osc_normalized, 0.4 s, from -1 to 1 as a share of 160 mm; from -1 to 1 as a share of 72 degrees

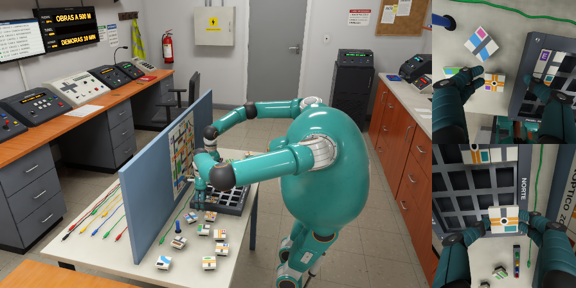R 482 -48 93, 1 0 -100, 100 -2 1, 44, tips 0 -30 145, 12 30 146, -12 30 146. L 461 161 74, 0 2 -100, 9 -100 -2, 68, tips 0 43 145, 12 -42 146, -12 -42 146. Base. Camera 85 1243 910, 25 -87 -43, -96 -27 -1

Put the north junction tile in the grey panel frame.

[0.053, 0.107, -0.052, 0.000, 0.000, 0.000, 0.54, 0.000, 0.000, 0.000, 0.000, 0.000, 0.000, 0.000, 0.000, 0.000, -0.185, 0.541, -0.003, -0.002, 0.000, 0.051, -0.08, 0.000, 0.000, 0.000, 0.000, 0.000, 0.000, 0.000, 0.000, 0.000, 0.000, 0.000, 0.000]
